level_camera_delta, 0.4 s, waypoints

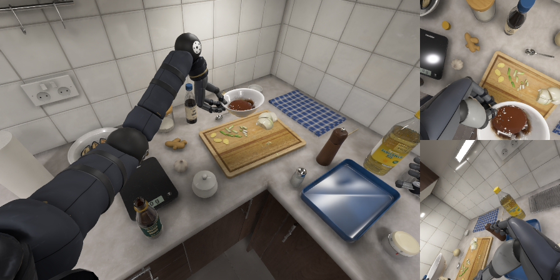R 413 335 237, -59 23 78, 81 17 57, 96, tips 15 -12 123, 21 106 124, 4 106 125, -13 107 122, -28 104 102. L 43 400 579, 83 56 3, 56 -83 2, 0, tips 15 -39 123, 21 -53 126, 4 -53 125, -13 -47 122, -27 -50 110. Base. Head 18 45. Camera 635, 0 71 71, 100 0 0

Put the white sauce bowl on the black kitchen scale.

R499499500500500500500t500500500i500500500r500500500 L499498499500500499500t505462478i497526485m501512494r501502499l500500500 B439493635
